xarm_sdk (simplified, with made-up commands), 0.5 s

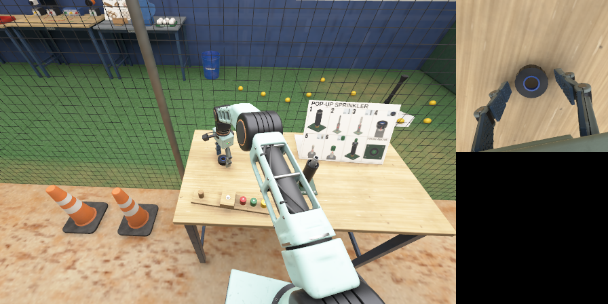R 627 308 27, 1 1 -100, 73 68 2, 86. Base. Camera -2 151 777, 66 14 -74, 21 -98 0
arm.set_servo_cartesian([627.3, 308.4, 26.8, 178.9, 0.0, 132.8])
arm.set_gripper_position(527)
base.move(0.0, 0.0, 0.0)

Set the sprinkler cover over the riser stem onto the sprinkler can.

arm.set_servo_cartesian([627.3, 308.4, 27.2, 178.9, 0.0, 132.8])
arm.set_gripper_position(280)
base.move(-0.1, -0.2, 0.0)
